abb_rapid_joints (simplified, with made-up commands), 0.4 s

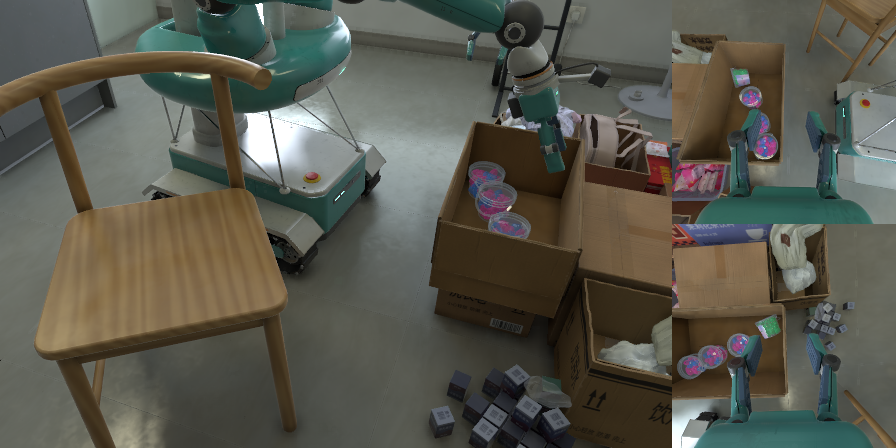R joints 1 71 34 -19 48 -5, 779 -207 532, 46 6 -89, 14 -99 0, 58. L joints 18 46 92 41 54 51, 546 160 535, 11 -78 -62, -99 -14 0, 58. Torso joints 194. Camera 820 -1068 1010, -37 68 -63, 88 48 0
T_ROB_R: MoveAbsJ [1.2,71.1,34.4,-18.6,47.7,-4.6], v10, fine, tool0;
T_ROB_R: g_MoveTo 58.0;
T_ROB_L: MoveAbsJ [17.7,46.1,91.9,41.0,53.6,50.7], v10, fine, tool0;
T_ROB_L: g_MoveTo 58.0;
Set_torso [193.9];

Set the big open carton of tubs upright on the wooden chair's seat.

T_ROB_R: MoveAbsJ [1.1,70.7,34.1,-18.5,48.4,-4.7], v150, fine, tool0;
T_ROB_L: MoveAbsJ [17.4,45.5,91.9,40.8,53.9,51.3], v150, fine, tool0;
Set_torso [152.4];
